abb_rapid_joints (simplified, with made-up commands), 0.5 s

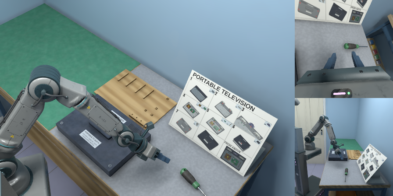R joints 76 35 -24 114 -19 -10 -8, -29 -609 110, -20 -67 -72, -84 -27 48, 50. Torso joints 542. Base. Camera -691 -348 1286, 63 -19 -75, -29 -96 -1
MoveAbsJ [76.1,34.9,-24.5,113.7,-19.1,-9.8,-8.0], v10, fine, tool0;
g_MoveTo 49.7;
Set_torso [542.3];
Set_base [0.0,0.0,0.0];

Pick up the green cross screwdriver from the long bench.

MoveAbsJ [65.9,44.4,-35.1,102.8,-29.1,4.5,-22.1], v100, fine, tool0;
